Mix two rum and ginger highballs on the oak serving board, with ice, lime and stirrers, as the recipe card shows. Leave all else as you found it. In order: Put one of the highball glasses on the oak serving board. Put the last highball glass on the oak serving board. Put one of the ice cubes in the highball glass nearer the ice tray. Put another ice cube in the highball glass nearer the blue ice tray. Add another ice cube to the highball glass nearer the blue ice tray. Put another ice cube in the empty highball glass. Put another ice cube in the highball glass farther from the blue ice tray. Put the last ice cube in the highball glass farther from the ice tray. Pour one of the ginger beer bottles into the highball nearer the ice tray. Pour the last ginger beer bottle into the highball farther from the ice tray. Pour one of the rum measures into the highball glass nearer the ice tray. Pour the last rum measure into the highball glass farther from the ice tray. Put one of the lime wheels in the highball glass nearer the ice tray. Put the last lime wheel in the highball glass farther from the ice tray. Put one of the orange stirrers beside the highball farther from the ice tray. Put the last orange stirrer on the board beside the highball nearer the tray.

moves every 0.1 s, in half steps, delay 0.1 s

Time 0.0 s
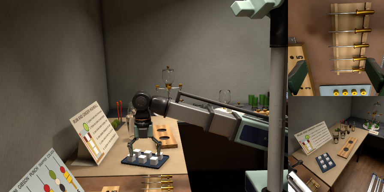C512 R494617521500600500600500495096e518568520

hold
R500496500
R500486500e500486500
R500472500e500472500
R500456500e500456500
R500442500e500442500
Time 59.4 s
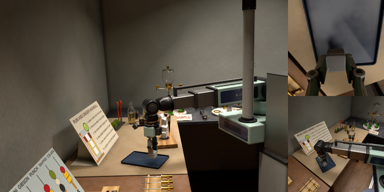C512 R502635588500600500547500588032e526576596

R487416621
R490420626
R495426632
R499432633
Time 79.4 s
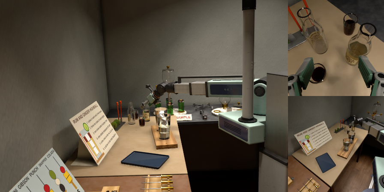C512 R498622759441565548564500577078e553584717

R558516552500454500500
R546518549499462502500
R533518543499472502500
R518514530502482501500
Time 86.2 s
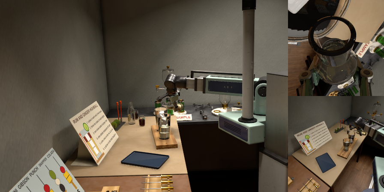C512 R542615716514580558457452576049e557570673

R500482500517500478500
R500482500516500480500
R500482500516500480500
R499482498514500481500
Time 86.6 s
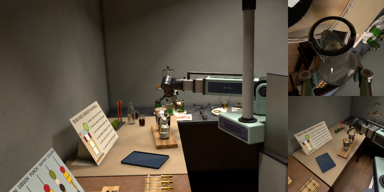C512 R542612716522573565452450572049e552572670

R499482498514500481500
R499482498514500481500
R497480497514500481500
R495480496514500481500
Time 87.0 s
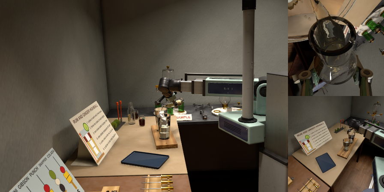C512 R542609716530564571446450568049e548573667

R495478496514500481500
R495480496516500482500
R495478496516500482500
R493480494516500480500
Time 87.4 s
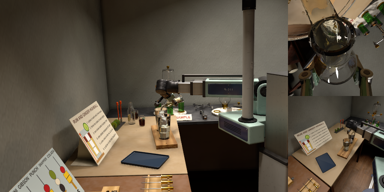C512 R541606715536555575441451564049e544575664

R493480494514500479500
R493478494517500478500
R492476493517500476500
R490474493520500475500
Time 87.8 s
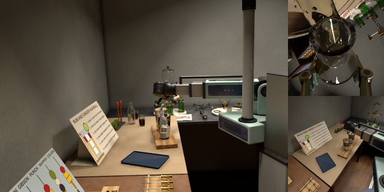C512 R540603714542544580436453560049e540578662

R490474493521500473500
R490476493520500475500
R490480491517500478500
hold
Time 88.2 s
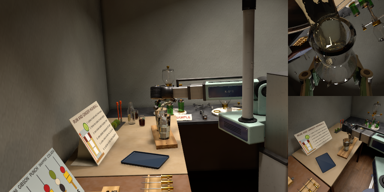C512 R539599713547527584428457554049e536582659

hold
hold
hold
hold
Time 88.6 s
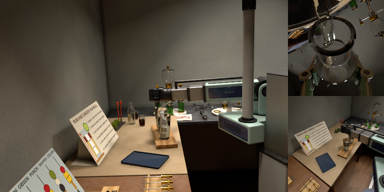C512 R538598712548524584427457554049e535583659

R503504503496500505500
R507512506490500514500
R510522509483500524500
R514530510476500533500
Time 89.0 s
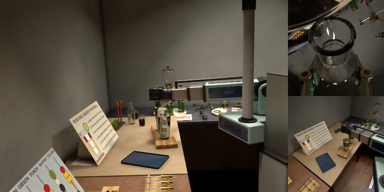C512 R539599713547528584429456555049e537581660

R514536510470500537500
R514538508469500541500
R514534508472500538500
R510528509476500533500
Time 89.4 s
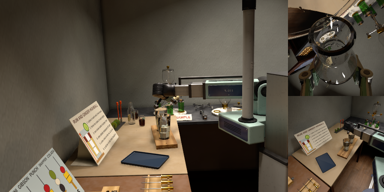C512 R541605715538552577439451563049e544576664

R501518523481502530500
R491510539483504528500
R473506548484508533500
R458508550484510539500
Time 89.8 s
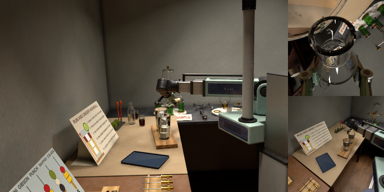C512 R540608720529565570449449569049e547572671

R448510549483512545500
R442512548482512547500
R440512547482512549500
R440514547482512549500
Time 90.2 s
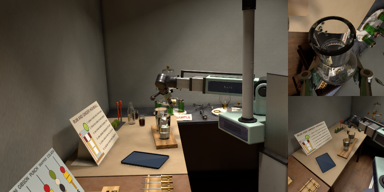C512 R533610727518576562465446576049e545568682

R440514547482512549500
R442514548480512548500
R442514548480512548500
R444516550480512548500
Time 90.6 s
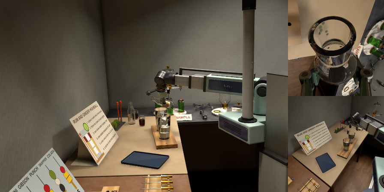C512 R522613735498586552488448585049e545566694

R446516551482512549500
R447516553482512549500
R449518554482512549500
R451518554482512549500
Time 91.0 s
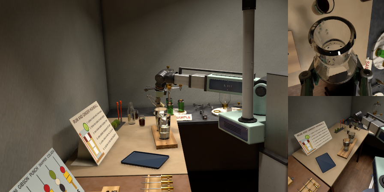C512 R513616744477587543506457590049e547568705

R453520555482512549500
R455520555480512548500
R458520559480512548500
R460522559480512548500
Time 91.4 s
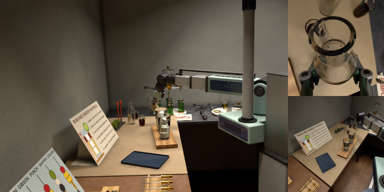C512 R506619753457583536522471593049e550573716

R461524562482512549500
R463524562482512549500
R464530567482512547500
R466540573483512545500
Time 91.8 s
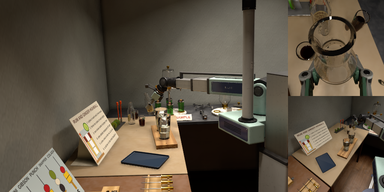C512 R499623763438572531534489593049e553581728

R469560576487510532500
R476574574492506519500
R485574552
R492564529499502504529
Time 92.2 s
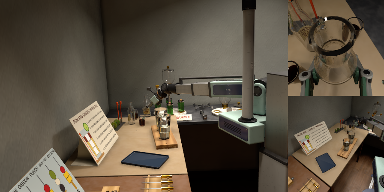C512 R495632773430565530538499592049e552594739

R497540510
R499522502500500500500
hold
R500502500
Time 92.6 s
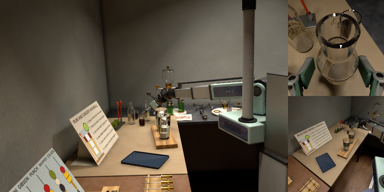C512 R495639775429564530539500592078e552599740

hold
hold
R517484492
R533468487
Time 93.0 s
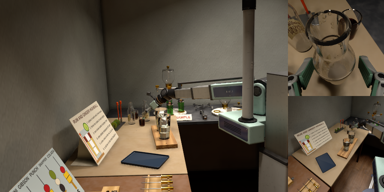C512 R495639775429564530539500592078e552598740

R554444485499496496500
R565424492500488492490
R563408514500478485500
R551396540500468479500
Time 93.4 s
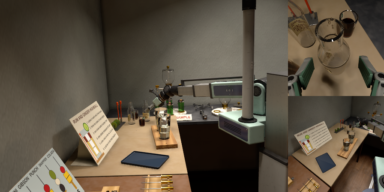C512 R503630774430566527535499594072e560588740

R529396565497460474500
R509404584498456472500
R477428593498456472500
R446458593498456472500
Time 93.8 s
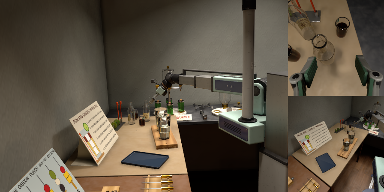C512 R507614784436576512515496599068e558570760

R419500578498456470500
R403536559498456470500
R400568535498456472500
R405584518497458474500
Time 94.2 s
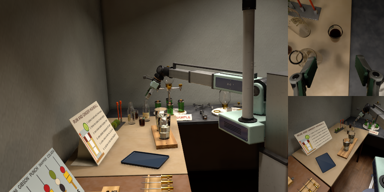C512 R495614796448585497489497599068e537568779

R423580507500468479500
R444568500500478485500
R468544497500488492500
R484522497
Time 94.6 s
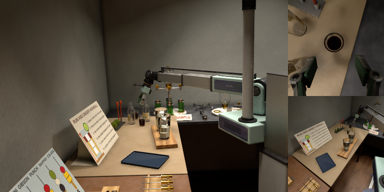C512 R483627797459590488471500596068e522575785

hold
hold
hold
hold
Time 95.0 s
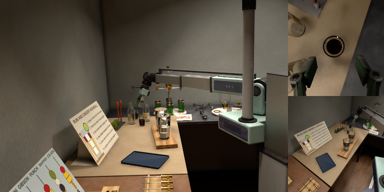C512 R482628797460591488471500596068e521576785

hold
hold
hold
R493518496
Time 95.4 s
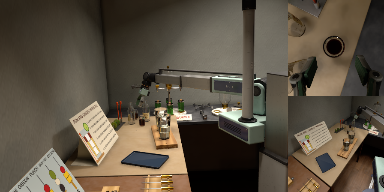C512 R482628797460591488471500596068e521576785

R482540491
R469570485
R459588484
R461586484
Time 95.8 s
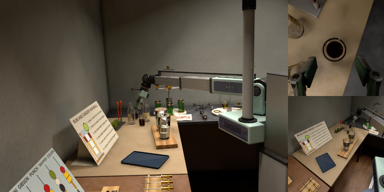C512 R479635795460591488471500596068e518584783

R468572489
R481544494
R490524497
hold
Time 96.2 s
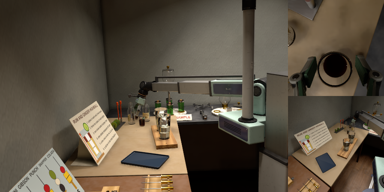C512 R474646794460591488471500596068e514592782

R498502499500500500464
hold
hold
hold
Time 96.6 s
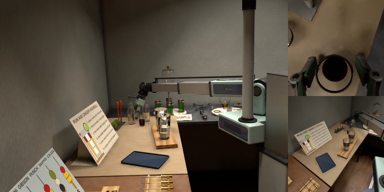C512 R474646793460591488471500596055e514593782

hold
hold
hold
hold
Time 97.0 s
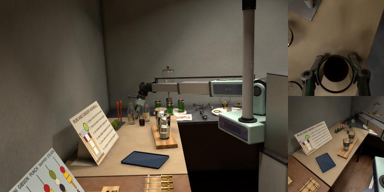C512 R474646793460591488471500596044e514593782

R501476498
R501450496
R502412486500498500500
R505388470502496499500
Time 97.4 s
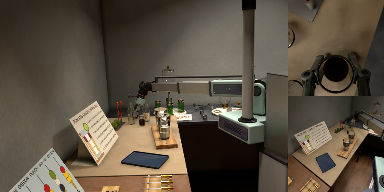C512 R474642793460591488471500596044e514587782

R511376447506486493500
R518378426512478487500
R528392406516470482500
R536408390518466480500
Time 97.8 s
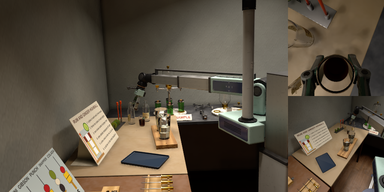C512 R475623785464593488463497593044e513569771

R546424378519464478500
R554436372519462478500
R563450370519462478500
R569462370519462478500
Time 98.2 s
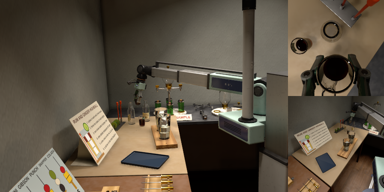C512 R483611765477597493445493583044e515557750

R577472372519462478500
R583480374519462478500
R590488376519462476500
R594494379519462476500
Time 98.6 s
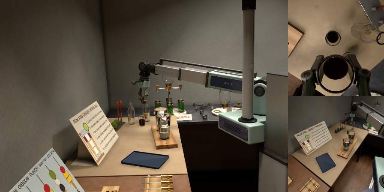C512 R497606742491600501426493567044e522553727

R599498383519464476500
R603502389519464478500
R606508394516464480500
R606512402516466480500
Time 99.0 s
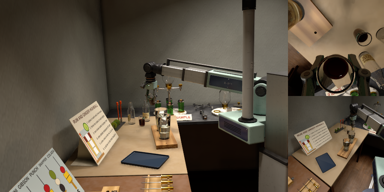C512 R511606726501599510415495552044e533554705

R589516418513476485500
R567516436507484490500
R540512462504492495500
R520506481
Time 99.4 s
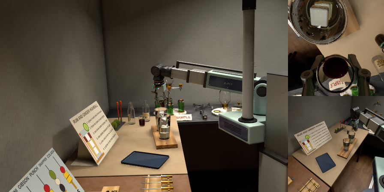C512 R525609713507598518408500539044e543557691

hold
hold
hold
hold
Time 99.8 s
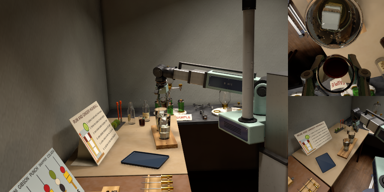C512 R526609712507598518408500539044e544557690

R500500500507500498500
R499502502514500494500
R501504502526500489500
R501504502534500485500
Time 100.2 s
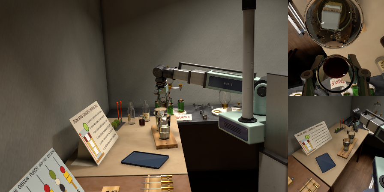C512 R526609712509597522408500539044e542558687

R501502502536500485500
R501500502533500487500
R500498500529500488500
R500498500526500491500
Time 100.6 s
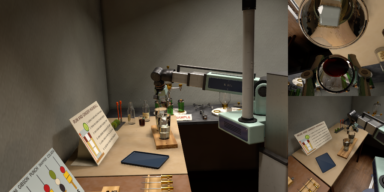C512 R526610712517589541408500539044e539562679

R498496499524500490500
R500496500521500492500
R499496498521500492500
R499498498521500492500
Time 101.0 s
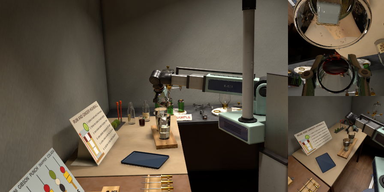C512 R526609712521583551408500539044e537564674

R501498498521500492500
R501498498521500492500
R499496498521500492500
R499496498519500491500
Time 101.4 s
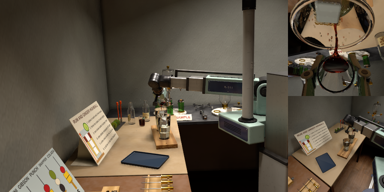C512 R526609712525576560408500539044e535568669

R499496498519500491500
R499498498521500492500
R499496498522500490500
R499496498522500490500
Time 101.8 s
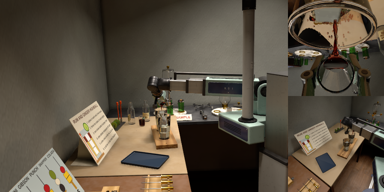C512 R526609712529567568408500539044e533572665

R499496496521500492500
R499496496521500492500
R499496496521500492500
R497494495521500492500
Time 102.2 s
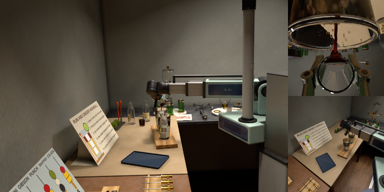C512 R526608711532557576408500539044e532576661

R497494495521500492500
R497494495521500492500
R497492495522500490500
R497492495522500490500
